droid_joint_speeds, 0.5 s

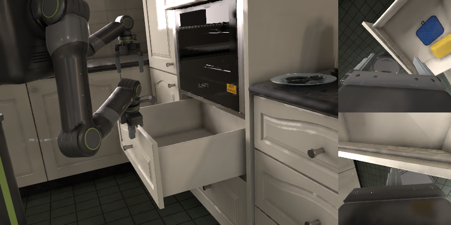R joints -17 8 127 23 -94 41, 326 -232 723, 25 24 -94, -55 -76 -34, 0. L joints 66 -22 53 -2 -115 32, 592 -91 936, 0 0 -100, 0 -100 0, 110. Torso joints 675. Camera -586 -838 1109, 87 42 -27, 41 -91 -9

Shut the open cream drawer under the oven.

[0.15, 0.16, -0.15, -0.16, 0.22, 0.17, 1.00, 0.01, 0.00, -0.01, 0.00, 0.01, 0.00, 0.00, 0.000]
